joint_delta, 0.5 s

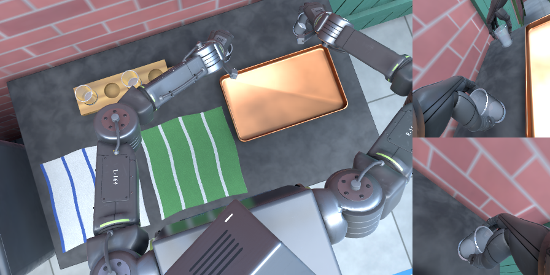R joints 51 65 -82 85 -139 33 -125, 538 -411 68, 0 0 -100, 99 -15 0, 42, tips 12 13 104, 18 68 105, 3 68 105, -10 61 102, -23 63 92. L joints 65 -2 -102 61 47 -38 42, 535 -149 69, 0 0 -100, -74 68 0, 42, tips 13 -12 105, 17 -68 105, 3 -66 106, -10 -60 102, -23 -62 92. Torso joints 830. Base. Camera 214 12 1125, 8 -3 -100, -31 -95 0

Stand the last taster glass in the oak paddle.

R534476515647462628526485t502520496i500488498m500491498r500500500l500500500 L587611565710524362543485t501480496i500513498m501509498r500501500l500501500
